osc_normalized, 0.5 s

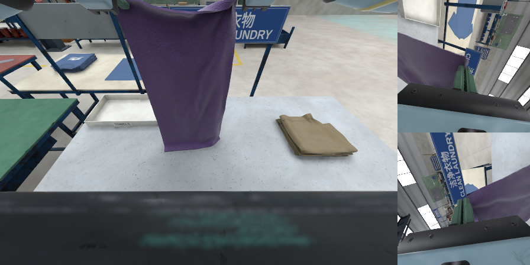R 525 -105 586, 88 2 -47, -47 -1 -88, 2. L 518 175 580, 87 0 -49, 49 0 87, 3. Base. Head 0 50. Camera 90 0 617, 64 0 -77, 0 -100 0

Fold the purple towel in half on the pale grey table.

[0.247, 0.007, -0.196, 0.006, -0.060, 0.004, 1.00, 0.241, -0.001, -0.200, 0.001, -0.045, 0.001, 1.00, 0.000, 0.000, 0.000, 0.000, 0.000]
